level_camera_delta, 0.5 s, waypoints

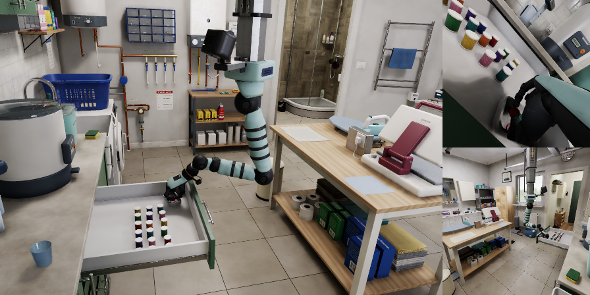R -214 846 1423, -16 98 11, -93 -12 -34, 7, tips 15 29 109, 22 58 110, 5 44 67, -12 42 60, -27 39 54. Base. Camera 872, 1 37 93, 100 -4 0

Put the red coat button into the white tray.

R500500500500500500505t500497500i501507500m500500503r500499502l500499502 B500500500
